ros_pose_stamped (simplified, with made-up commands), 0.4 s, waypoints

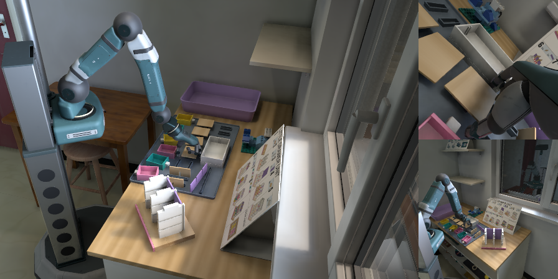R 472 -183 30, 0 1 -100, 89 -45 0, 53, tips 15 0 125, 15 93 126, 6 43 74. Base. Camera 49 -1319 948, 34 75 -56, 92 -38 5
pose: {position: {x: 0.4716, y: -0.1834, z: 0.0304}, orientation: {x: -0.851, y: -0.526, z: -0.002, w: 0.003}}
gripper: {position: 0.0532}
thumb: {thumb_x: 0.0153, thumb_y: 0.0000, thumb_z: 0.1245}
index: {index_x: 0.0152, index_y: 0.0929, index_z: 0.1257}
middle: {middle_x: 0.0065, middle_y: 0.0434, middle_z: 0.0739}
base: {forward: 0.0000, left: 0.0000, turn_left: 0.000}

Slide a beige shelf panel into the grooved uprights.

pose: {position: {x: 0.4724, y: -0.1827, z: 0.0323}, orientation: {x: -0.864, y: -0.503, z: -0.021, w: 0.011}}
gripper: {position: 0.0485}
thumb: {thumb_x: 0.0149, thumb_y: 0.0060, thumb_z: 0.1250}
index: {index_x: 0.0151, index_y: 0.0882, index_z: 0.1262}
middle: {middle_x: 0.0065, middle_y: 0.0433, middle_z: 0.0733}
base: {forward: -0.0001, left: 0.0000, turn_left: -0.001}
